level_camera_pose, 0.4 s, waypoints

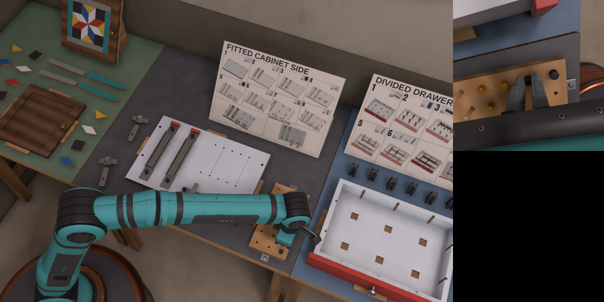R 174 1392 524, 0 100 0, -40 0 -92, 11. Camera 1425, -1 85 52, 100 1 0
R543848381500600500460500408011

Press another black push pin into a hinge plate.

R533839388500600500460500408000
